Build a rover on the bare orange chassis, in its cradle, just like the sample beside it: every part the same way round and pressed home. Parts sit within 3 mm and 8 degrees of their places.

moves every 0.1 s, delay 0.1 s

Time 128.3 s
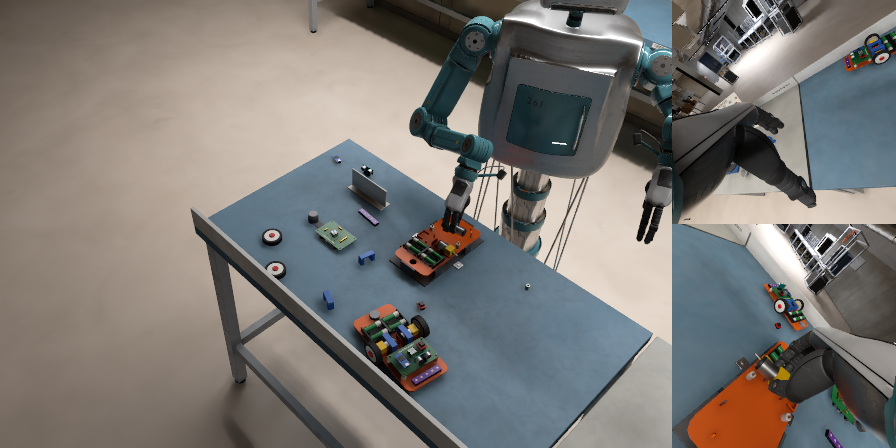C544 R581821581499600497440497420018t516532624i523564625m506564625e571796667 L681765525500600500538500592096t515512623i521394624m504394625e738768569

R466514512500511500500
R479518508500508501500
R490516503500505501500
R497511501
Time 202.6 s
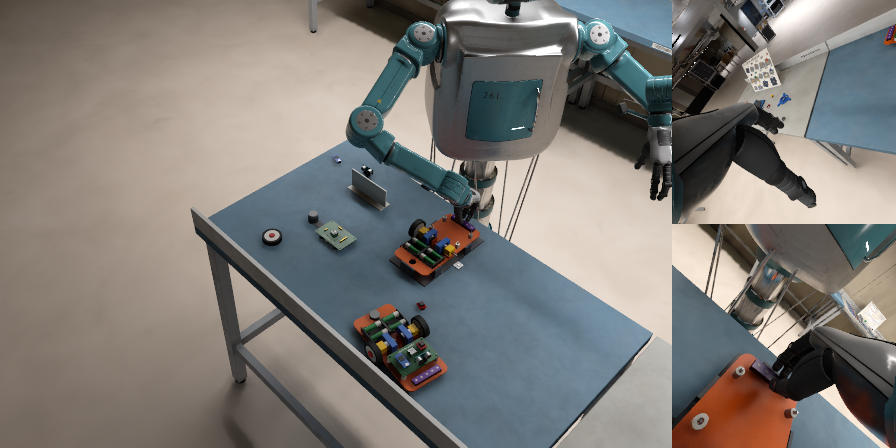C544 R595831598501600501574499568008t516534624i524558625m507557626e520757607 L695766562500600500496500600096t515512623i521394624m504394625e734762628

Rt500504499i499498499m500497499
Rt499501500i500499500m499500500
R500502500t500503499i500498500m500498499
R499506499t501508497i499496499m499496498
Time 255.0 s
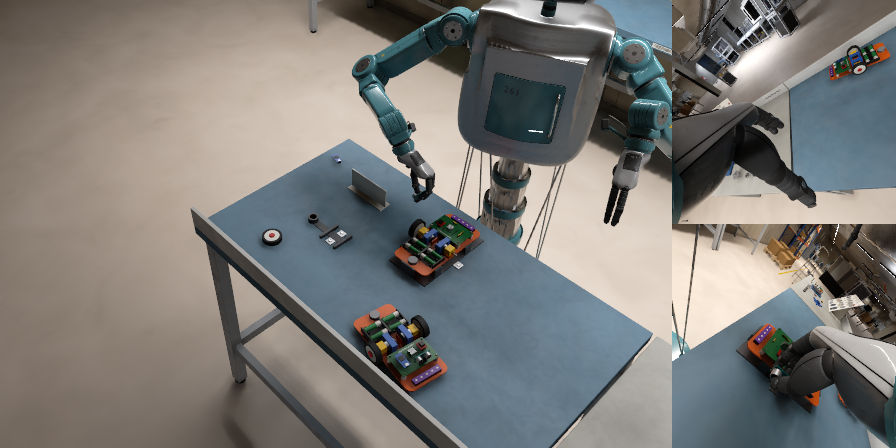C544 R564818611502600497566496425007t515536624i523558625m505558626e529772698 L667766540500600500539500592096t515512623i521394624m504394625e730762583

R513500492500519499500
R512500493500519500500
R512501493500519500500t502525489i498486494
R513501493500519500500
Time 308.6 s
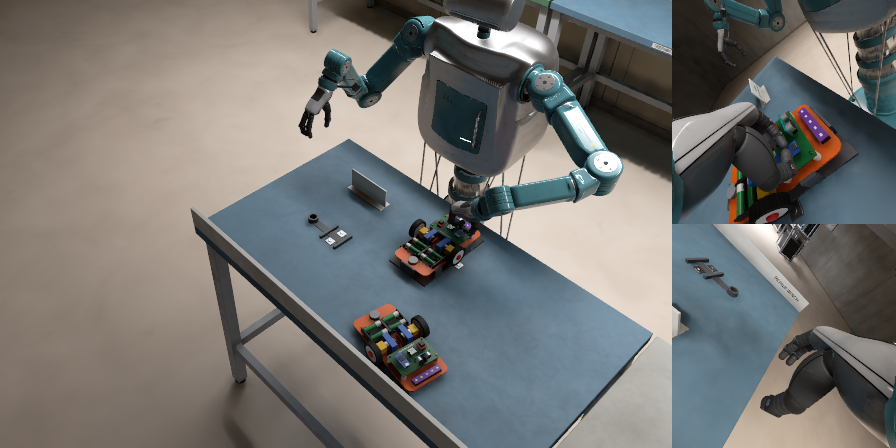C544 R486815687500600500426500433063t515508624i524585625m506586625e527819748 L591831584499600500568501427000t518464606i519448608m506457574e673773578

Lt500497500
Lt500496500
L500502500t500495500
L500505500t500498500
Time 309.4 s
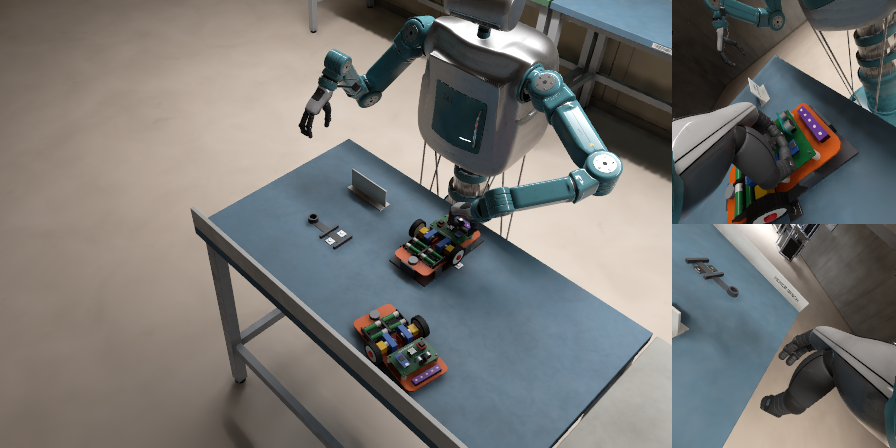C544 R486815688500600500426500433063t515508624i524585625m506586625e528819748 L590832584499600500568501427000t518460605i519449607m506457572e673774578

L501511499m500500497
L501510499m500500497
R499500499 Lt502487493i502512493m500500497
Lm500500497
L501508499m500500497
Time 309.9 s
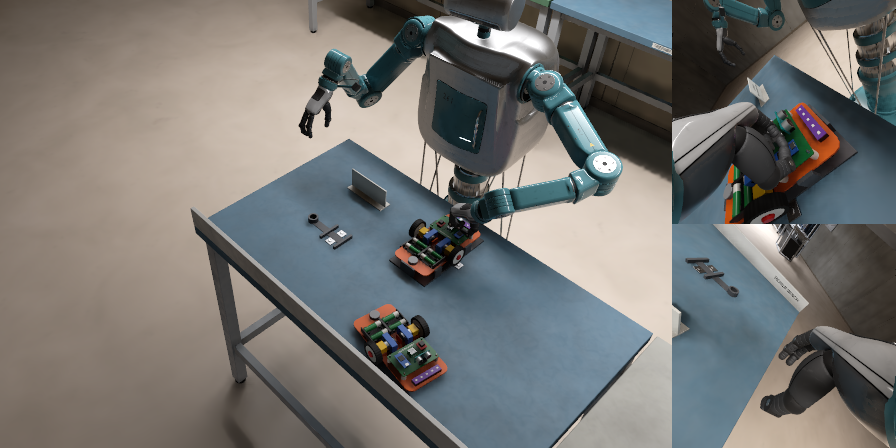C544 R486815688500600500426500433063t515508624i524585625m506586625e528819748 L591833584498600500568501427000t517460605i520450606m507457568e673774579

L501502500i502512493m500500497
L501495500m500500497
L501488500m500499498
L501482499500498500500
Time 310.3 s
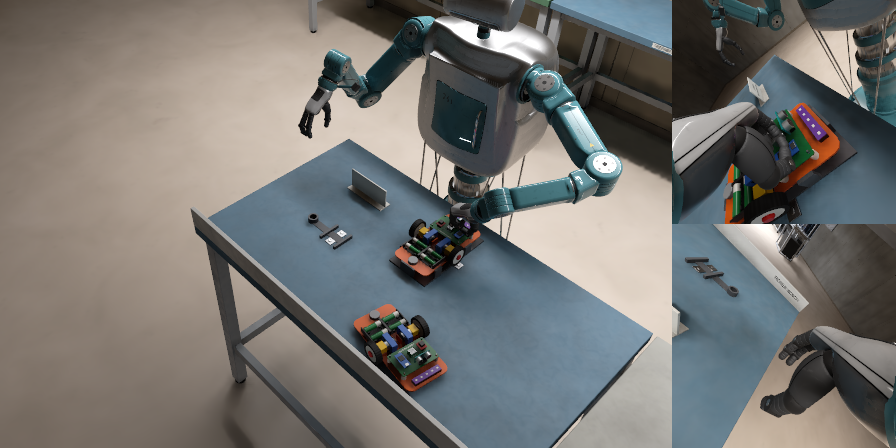C544 R486816687500600500426500433063t515508624i524585625m506586625e527819748 L591832584499600500568501427000t518459606i520450607m507456565e673774578

L504473496500494500500t502495503i500503503m500500502
L508466492500491500500t500515515i496480516m500500506
L512466489500491500500t498532517i495461518m500499508
L514472487500492500500t498535513i496465512m500499507
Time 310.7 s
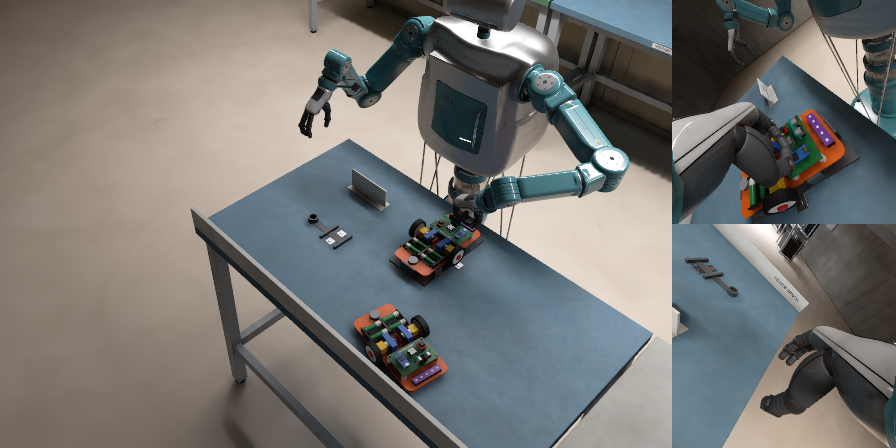C544 R486815687500600500426500433063t515508624i524585625m506586625e527819748 L593821582499600500573500432000t518461611i519447614m507456566e677770579

L512481488500494499500t499525505i499476503m500500505
L507488492500496499500t499512501m500501503
L503495496
Li500499500
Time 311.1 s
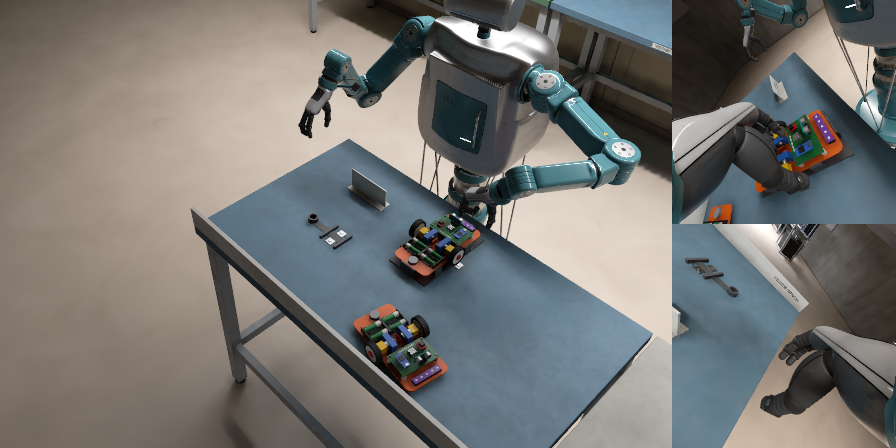C544 R486815687500600500426500433063t515508624i524585625m506586625e527819748 L597812577500600500579500439047t516495624i515410626m507456573e682765580

hold
L500500500
hold
hold
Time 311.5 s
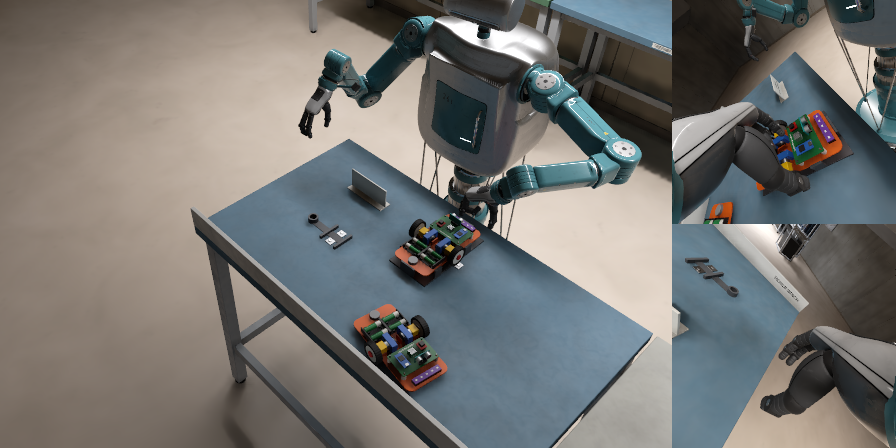C544 R486815687500600500426500433063t515508624i524585625m506586625e527819748 L598812577500600500580500440049t515497624i515409626m507456574e682765580

hold
hold
hold
hold
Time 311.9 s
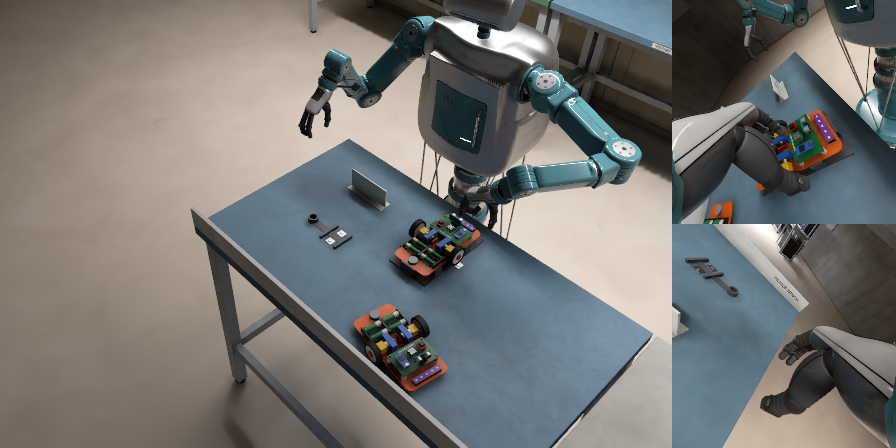C544 R486815687500600500426500433063t515508624i524585625m506586625e527819748 L598812577500600500580500439049t515497624i515409626m507456574e682765580

done
